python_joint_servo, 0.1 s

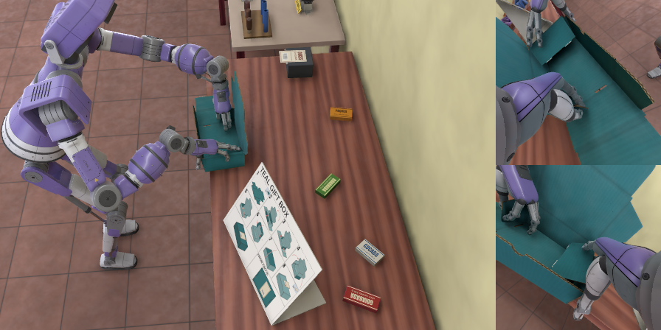R joints 44 35 -31 114 19 -65 32, 528 -141 837, 17 8 -98, 97 17 18, 96, tips -6 -13 118, 23 126 114, 4 153 102, -13 98 122. L joints 80 22 -53 66 68 -79 -56, 569 104 810, 1 25 -97, -9 96 25, 27, tips 12 -44 123, 22 -55 124, 3 -116 121, -13 -107 121. Torso joints 426. Base. Camera 593 -1410 2399, 3 62 -79, 100 -8 -2
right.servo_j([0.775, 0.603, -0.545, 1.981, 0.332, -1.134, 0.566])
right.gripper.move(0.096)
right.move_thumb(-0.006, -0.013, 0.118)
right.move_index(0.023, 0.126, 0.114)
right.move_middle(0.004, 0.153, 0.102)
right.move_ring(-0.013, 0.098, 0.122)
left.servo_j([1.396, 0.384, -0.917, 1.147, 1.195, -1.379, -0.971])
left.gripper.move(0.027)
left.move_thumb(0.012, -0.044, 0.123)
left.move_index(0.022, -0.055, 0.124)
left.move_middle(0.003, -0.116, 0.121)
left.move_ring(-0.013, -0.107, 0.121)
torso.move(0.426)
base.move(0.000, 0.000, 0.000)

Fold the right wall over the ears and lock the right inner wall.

right.servo_j([0.780, 0.601, -0.549, 1.975, 0.338, -1.137, 0.561])
right.move_index(0.023, 0.123, 0.115)
right.move_middle(0.004, 0.154, 0.101)
right.move_ring(-0.010, 0.094, 0.124)
left.servo_j([1.402, 0.370, -0.942, 1.117, 1.170, -1.390, -0.969])
left.gripper.move(0.012)
left.move_thumb(0.012, -0.060, 0.116)
left.move_index(0.021, -0.046, 0.121)
left.move_middle(0.005, -0.106, 0.126)
